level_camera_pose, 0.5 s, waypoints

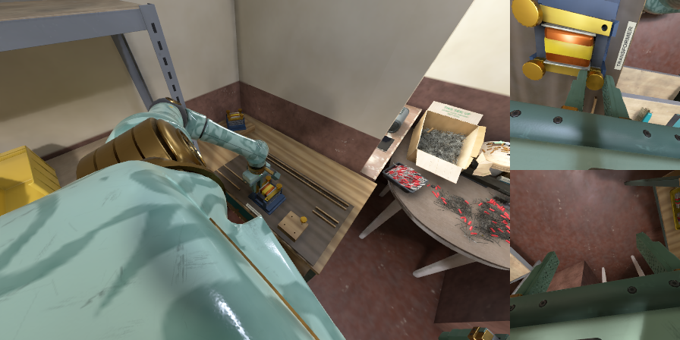R 395 461 -64, 1 100 0, -51 1 86, 110. L 7 621 461, 0 100 0, -73 0 -68, 24. Base. Head 60 48. Camera 1547, 0 74 67, 100 0 0
R599615234501600500449501586110 L502655365500600500427500432024 B500500500 E500500

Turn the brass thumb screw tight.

R599615234500600500449500586110 L502655365500600500407500537000 E499500
